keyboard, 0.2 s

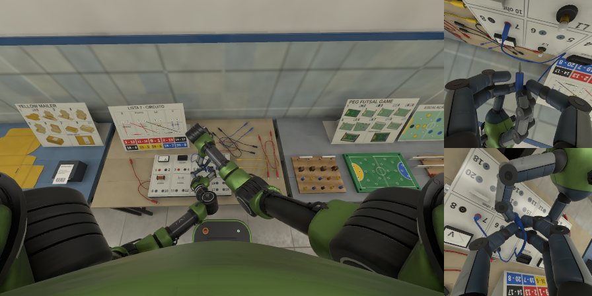R -93 843 341, -17 90 -41, -73 -39 -56, 0, tips 0 -8 143, 12 13 146, -12 2 142. L -86 859 334, 16 46 87, -98 20 8, 22, tips 0 21 130, 12 -19 131, -12 -19 131. Base. Head 0 62. Camera 1004, 0 88 47, 100 0 0

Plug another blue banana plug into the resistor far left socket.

R> r1 L> s1 x1
